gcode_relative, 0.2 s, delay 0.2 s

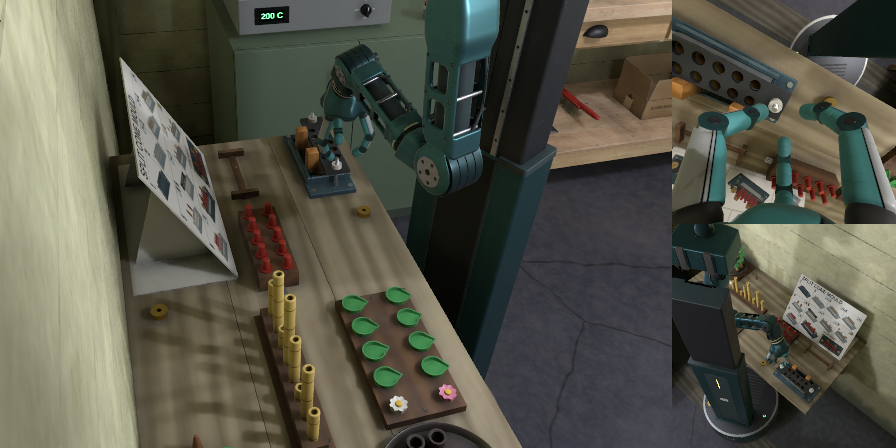R 6 -267 940, -5 -1 -100, 52 85 -4, 46, tips 0 -30 152, 26 15 152, -29 17 153. Base. Camera 910 544 1741, -57 -51 -64, -70 71 6

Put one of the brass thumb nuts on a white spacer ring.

G91 G1 X7.0 Y31.0 Z-20.0 A0.5 B-0.6 C0.0 S43.6
